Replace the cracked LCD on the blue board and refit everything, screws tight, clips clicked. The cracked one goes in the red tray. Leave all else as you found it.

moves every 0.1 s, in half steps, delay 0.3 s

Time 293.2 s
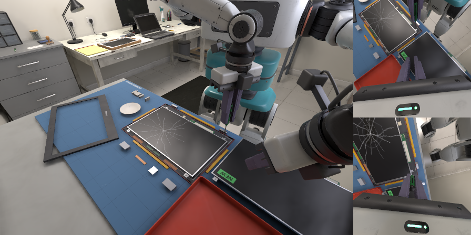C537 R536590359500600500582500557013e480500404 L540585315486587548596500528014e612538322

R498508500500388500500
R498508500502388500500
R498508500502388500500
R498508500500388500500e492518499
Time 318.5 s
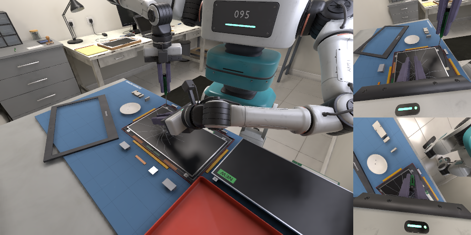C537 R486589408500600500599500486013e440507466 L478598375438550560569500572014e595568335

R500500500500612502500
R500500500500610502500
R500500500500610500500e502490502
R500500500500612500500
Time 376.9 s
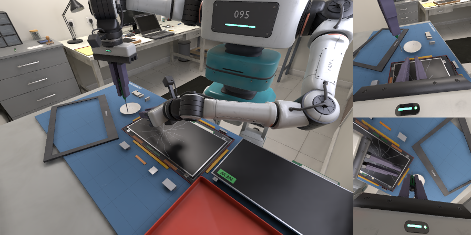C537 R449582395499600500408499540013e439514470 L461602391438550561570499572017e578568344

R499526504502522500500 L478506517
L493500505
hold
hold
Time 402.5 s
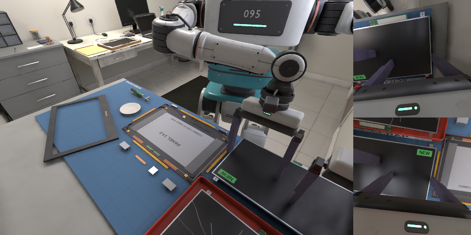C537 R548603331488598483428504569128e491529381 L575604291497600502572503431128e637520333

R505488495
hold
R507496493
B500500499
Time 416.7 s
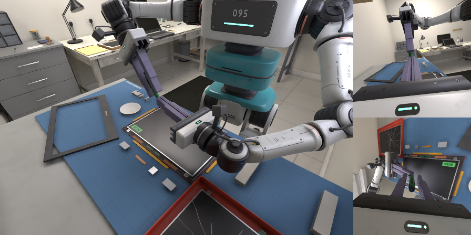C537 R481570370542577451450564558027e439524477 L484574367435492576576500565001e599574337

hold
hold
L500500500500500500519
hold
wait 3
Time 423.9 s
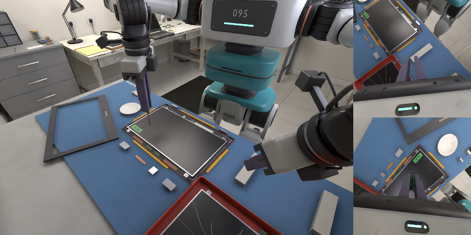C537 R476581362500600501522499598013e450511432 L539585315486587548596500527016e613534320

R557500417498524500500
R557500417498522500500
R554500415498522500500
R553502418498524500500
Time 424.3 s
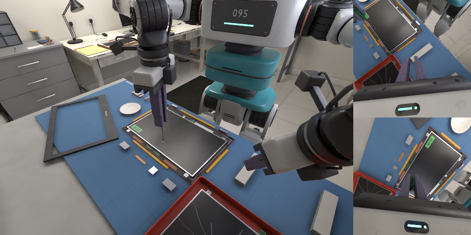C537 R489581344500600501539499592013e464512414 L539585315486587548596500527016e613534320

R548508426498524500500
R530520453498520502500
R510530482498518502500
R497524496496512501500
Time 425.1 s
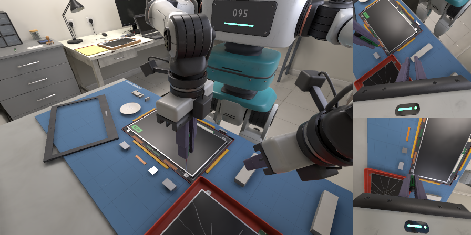C537 R502587324500600500563500578013e487518398 L539585315486587548596500527016e613534320

hold
hold
hold
hold
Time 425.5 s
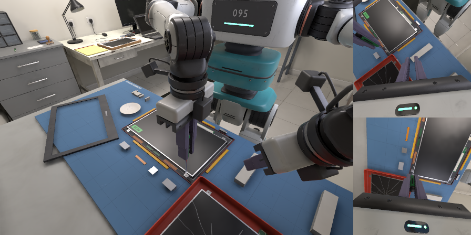C537 R502587325499600500564500577013e487518398 L539585315486587548596500527016e613534320

R502506500
R502510500
R502518500
R500520500500506500500
R500514500500542500500
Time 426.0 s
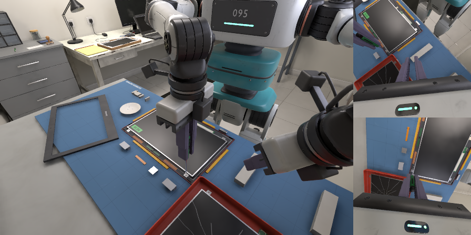C537 R502588324500600500563500577013e487519398 L539585314486587548596500527016e613534320

R500510500500582500500 L500500500
R500510500500602500500
R500510500500606500500
R500510500500606500500
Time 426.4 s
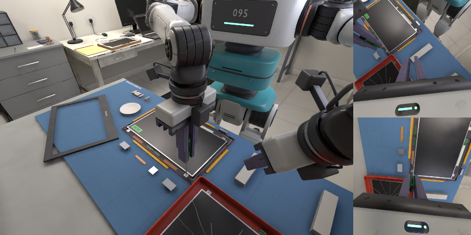C537 R502590325500600500589500546013e487520398 L539585315486587548596500527016e613534320

R498510500500606500500
R498510500502606500500
R498510500502606500500
R500510502502606502500
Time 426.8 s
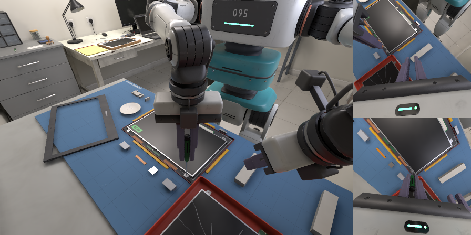C537 R502590324500600500598500479013e487519398 L539585315486587548596500527016e613534320

R500510502500606502500
R498510502502604500500e504494499
R498510502502604500500
R500510502502606500500
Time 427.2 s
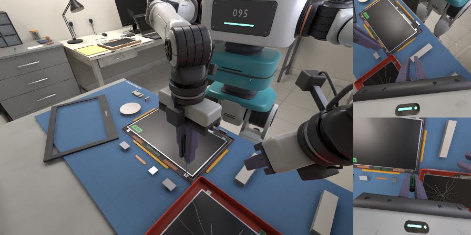C537 R503590324500600499554500416013e488518398 L539585315486587548596500527016e613534320

R500510502502606500500
R500510502502606500500
R500510502502606500500
R500508502502606500500
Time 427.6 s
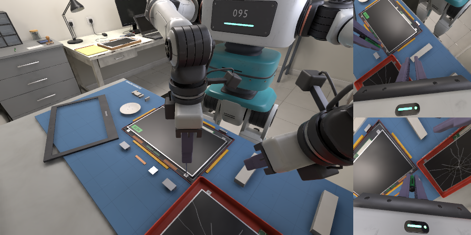C537 R502590324500600499478499402013e488516398 L539585315486587548596500527016e613534320

R500508502502598500500
R503508504502562500500
hold
hold
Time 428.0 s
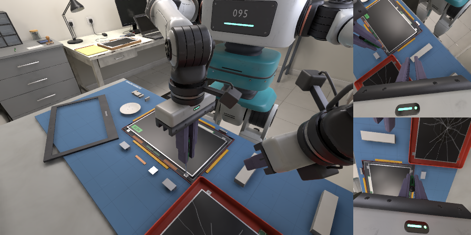C537 R502590324499600499417499445013e489516398 L539585315486587548596500527016e613534320

hold
R502500502
R502494502502492498500
R500492500502454498500
R498494500500414500500
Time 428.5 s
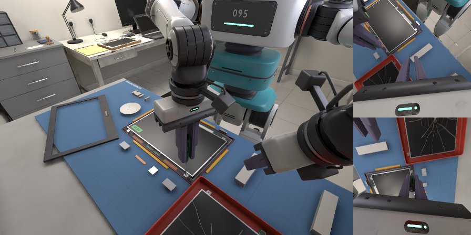C537 R502590324499600499412499453013e489515398 L539585315486587548596500527016e613534320

R500500502500394500500
R500500500500390500500
R500500500500390500500
R500500500500390500500
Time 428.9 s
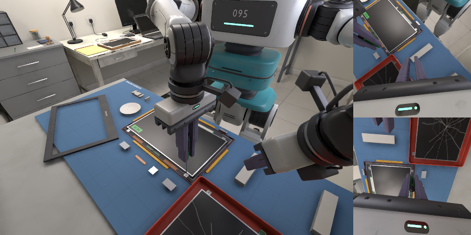C537 R502589324500600500440500420013e489516398 L539585315486587548596500527016e613534320

R500500500500390500500
R500500500500390500500
R500500500500390500500
R498500500500390500500
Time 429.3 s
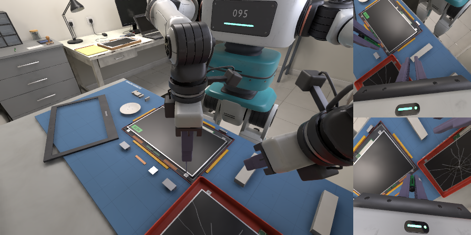C537 R502589324500600501518501402013e489517398 L539585315486587548596500527016e613534320

R498500500500390498500
R500500500500390498500
R500500500500390500500
R500500500500388500500
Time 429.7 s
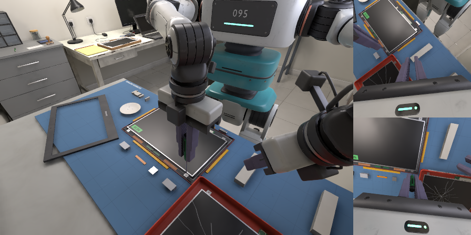C537 R502589324499600500585501447013e488518398 L539585315486587548596500527016e613534320

R500500500500388500500
R498500500500390500500
R500500500500390500500
R500500500500390500500
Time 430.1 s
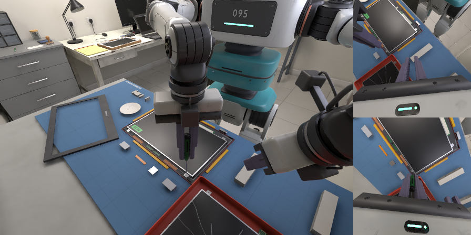C537 R502589324500600500596500528013e487519398 L539585315486587548596500527016e613534320

R500500500500390500500
R500500500502390500500
R500500500502390500500
R502500498500388500500
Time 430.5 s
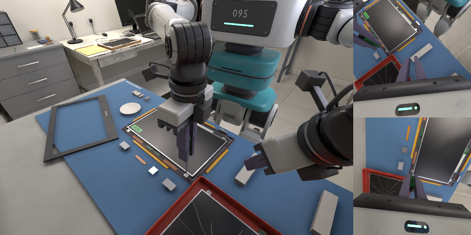C537 R502589324499600500544500590013e487520398 L539585315486587548596500527016e613534320

R500500498500388500500
R500500500500390500500
R502500500500390500500
R500500500500390500500
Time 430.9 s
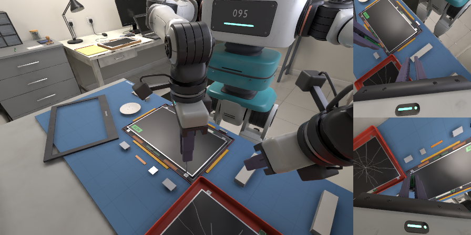C537 R502589324500600500463500593013e487521398 L539585315486587548596500527016e613534320

R500500500502390500500
R500500500502396500500
R500500500500436500500
R500500500498478500500
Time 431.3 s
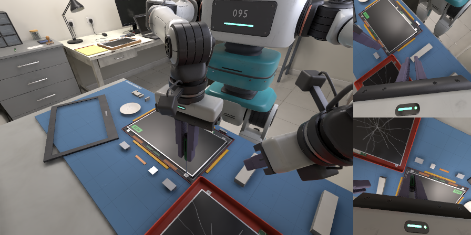C537 R502589324500600500406500535013e487521398 L539585315486587548596500527016e613534320

R500500500500496500500
hold
hold
R500506500
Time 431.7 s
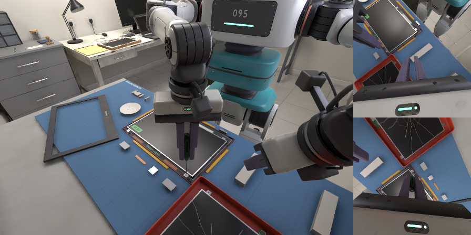C537 R502589324500600500400500497013e487522398 L539585315486587548596500527016e613534320

R500512500500508500500
R500510500500546500500
R500506500500588500500
R498506500500606500500
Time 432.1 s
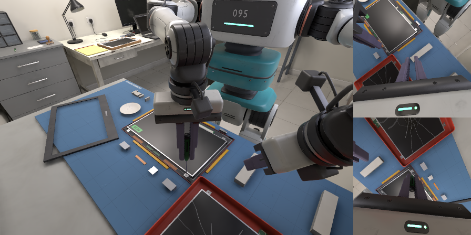C537 R502590324500600501400500497013e488522397 L539585315486587548596500527016e613534320

R498506500500610500500
R498506500500612500500e498490502
R498506502500614500500
R498506502500612502500
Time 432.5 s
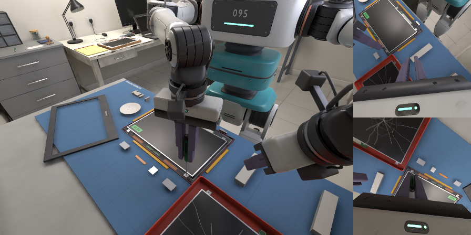C537 R502590324500600500418500557013e488522398 L539585315486587548596500527016e613534320

R498506502502612502500
R498506502502612500500
R498506502500612500500
R500506502500612500500
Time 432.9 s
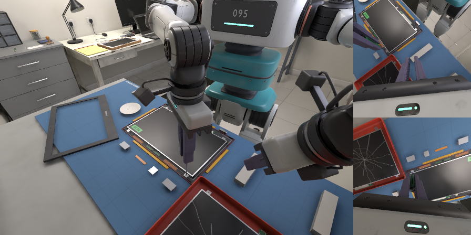C537 R502590324500600500487500599013e487520398 L539585315486587548596500527016e613534320

R500506502502612500500
R500506502502612500500
R501506504502612500500
R501506504502612500500
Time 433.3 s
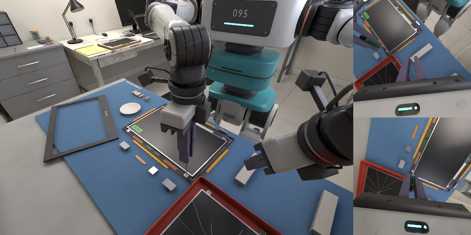C537 R502590324500600499565500576013e487519398 L539585315486587548596500527016e613534320

R503506504502612500500
R502506502502612500500
R502506502502612500500
R502506502502612500500
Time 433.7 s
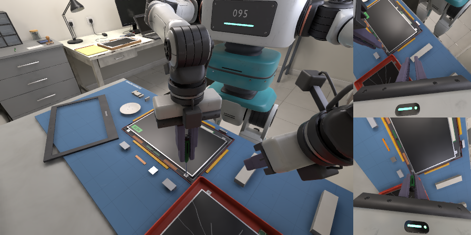C537 R502590324500600499600500503013e487519398 L539585315486587548596500527016e613534320

R502506502502612500500
R502506502500612500500
R502506502500612500500
R502506500500612498500
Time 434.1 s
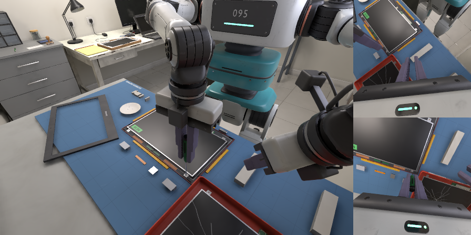C537 R502590324499600500569500428013e488518398 L539585315486587548596500527016e613534320

R502506500502612498500
R502506500502612500500
R502506500500612500500
R500506500500612500500
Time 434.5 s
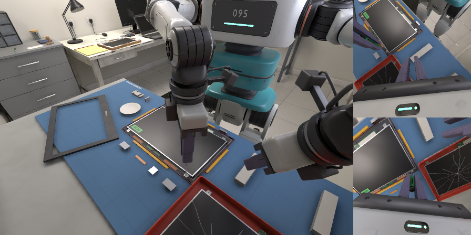C537 R502590324500600500493500400013e489517398 L539585315486587548596500527016e613534320

R500504500500604498500
R500498500500566500500
R502492500500516500500
R502490500500458500500
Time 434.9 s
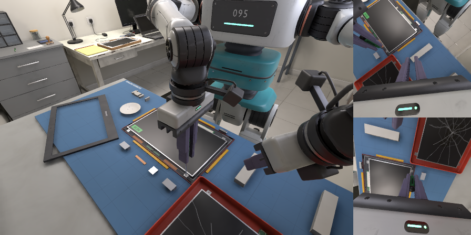C537 R502590324500600500422500438013e489516398 L539585315486587548596500527016e613534320

R500494500500412500500
R498500502500394500500
R500502502500390500500
R500500500500390500500
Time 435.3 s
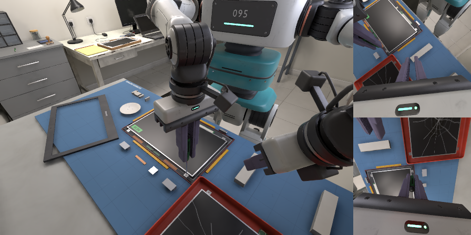C537 R503589324500600500425500434013e489516398 L539585315486587548596500527016e613534320

R500500500500390500500
R500500500500388500500
R500500500500388500500
R500500500500390500500
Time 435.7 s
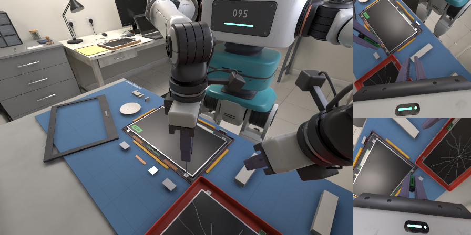C537 R502589324500600500497500400013e488517398 L539585315486587548596500527016e613534320

R500500500500390500500
R498500502500390500500
R498500500500388500500
R500500500502388500500
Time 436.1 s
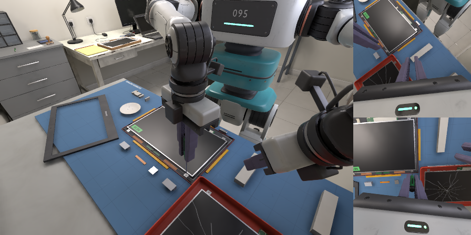C537 R502589324500600500572500431013e488518398 L539585315486587548596500527016e613534320

R500500500502390500500
R500500500500390500500
R498500500500388498500
R500500500500388498500
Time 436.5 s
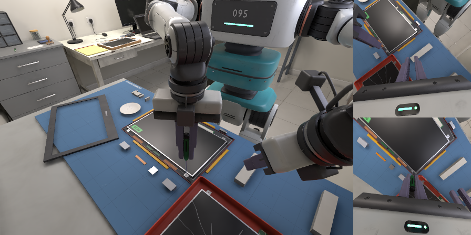C537 R502589325500600501600500508013e488519398 L539585315486587548596500527016e613534320

R500500498500390500500
R500500498500390500500
R500500500500388500500
R500500500500388500500
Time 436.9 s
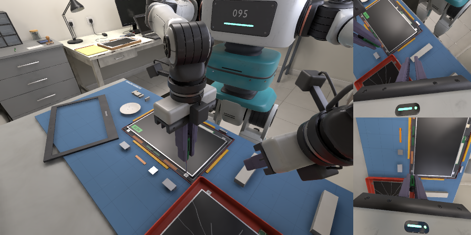C537 R502589324500600500561500579013e487520398 L539585315486587548596500527016e613534320

R500500500500390500500
R502500500500390500500
R500500500500388500500
R500500498500388500500
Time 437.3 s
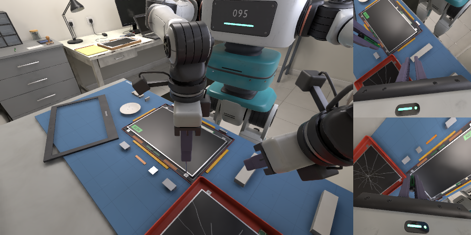C537 R502589324500600500482500598013e487521398 L539585315486587548596500527016e613534320

R500500498500390500500
R502500500500390500500
R500500500500396500500
R500500500500436502500
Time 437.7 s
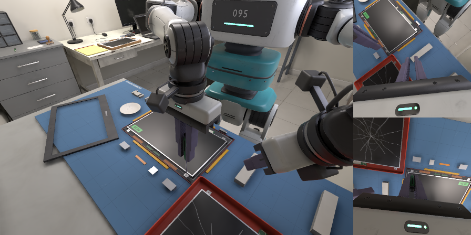C537 R502589324500600500415500552013e487521398 L539585315486587548596500527016e613534320

R500500500500478502500
R500500500500496500500
hold
hold
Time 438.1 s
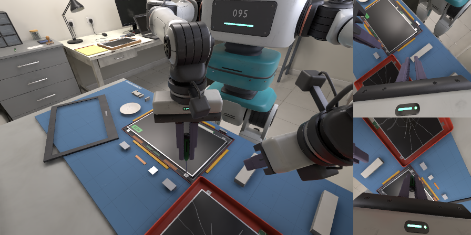C537 R502589324500600500400500496013e488522398 L539585315486587548596500527016e613534320

R500506500
R500514502500508500500
R498512502500546500500
R498506500500588500500
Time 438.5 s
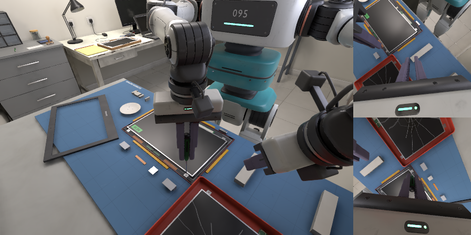C537 R502589324500600500400500495013e488522398 L539585315486587548596500527016e613534320

R498506500500608500500
R498506500502612502500e506492501
R498506502502612500500
R498506502500612502500
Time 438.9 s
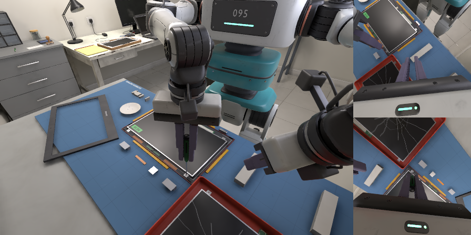C537 R502590324500600500408500538013e487522398 L539585315486587548596500527016e613534320

R498506502500612502500
R498506502502612500500
R498506502502612500500
R501506504502612502500
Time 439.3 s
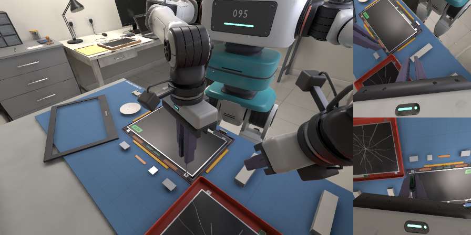C537 R502590324500600499466501594013e487521398 L539585315486587548596500527016e613534320

R501506504502612502500
R500504502500612500500
R500504502500612500500
R500504502502612500500
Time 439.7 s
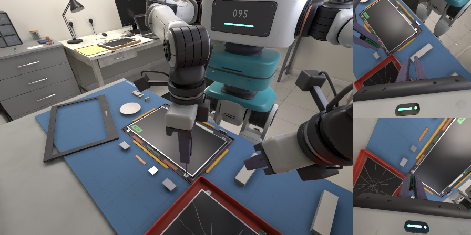C537 R502590324500600500547500588013e487520398 L539585315486587548596500527016e613534320

R500504502502612500500
R500504502500612500500
R500504502500612500500
R500504500502612500500
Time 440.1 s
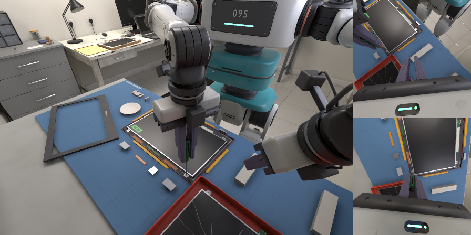C537 R502590324500600500597500524013e487519398 L539585315486587548596500527016e613534320

R502504500502612502500
R502504500502612502500
R500504502500610500500
R500504502500612500500
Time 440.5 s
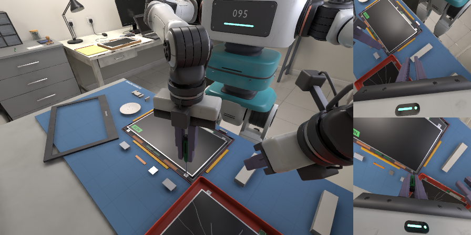C537 R502590324500600500583500444013e488519398 L539585315486587548596500527016e613534320

R500504500502612500500
R500504500502612500500
R500504502502612500500
R500504502500612500500
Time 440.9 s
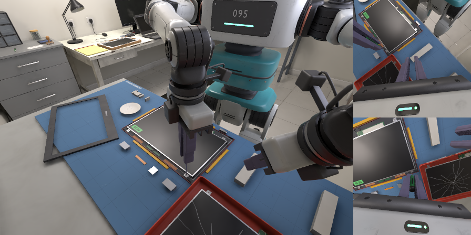C537 R502590324500600499514499401013e488518398 L539585315486587548596500527016e613534320

R500504500502612500500
R500502500502604500500
R500496502502564500500
R500490502500516500500
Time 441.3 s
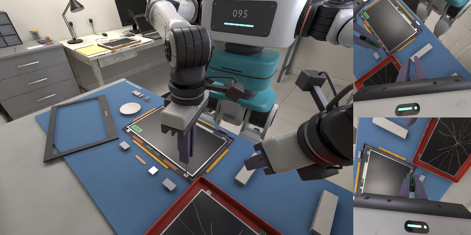C537 R502590324500600499436499424013e488517398 L539585315486587548596500527016e613534320

R500490500500458500500
R500494500500412500500
R502500500500392500500
R500500500500390500500
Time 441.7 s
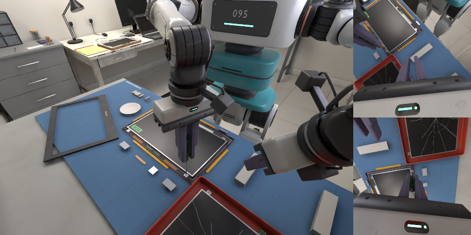C537 R502589324500600500414500449013e489516398 L539585315486587548596500527016e613534320

R500500502500390500500
R500500500500390500500
R500500500500390500500
R500500500500388500500
